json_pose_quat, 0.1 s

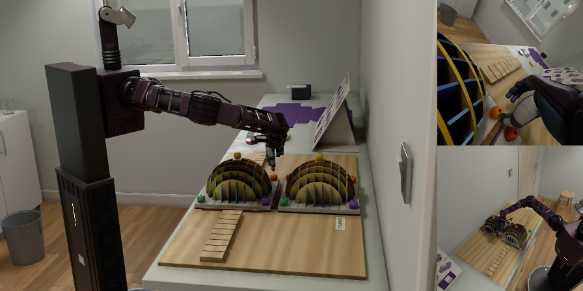R 394 -430 86, 6 2 -100, 59 81 5, 31, tips 13 18 104, 18 61 105, 3 61 105, -8 32 49, -18 32 46. Base. Camera -744 -1638 683, 58 76 -30, 79 -62 -6
{"arm": {"position": [0.394, -0.430, 0.086], "rotation": [0.024, 0.309, 0.951, 0.018], "gripper": 0.031, "thumb": [0.013, 0.018, 0.104], "index": [0.018, 0.061, 0.105], "middle": [0.003, 0.061, 0.105], "ring": [-0.008, 0.032, 0.049], "little": [-0.018, 0.032, 0.046]}, "base": [0.000, 0.000, 0.000]}

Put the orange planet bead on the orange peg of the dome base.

{"arm": {"position": [0.386, -0.420, 0.142], "rotation": [0.023, 0.308, 0.951, 0.018], "index": [0.018, 0.062, 0.105], "middle": [0.003, 0.062, 0.105]}}
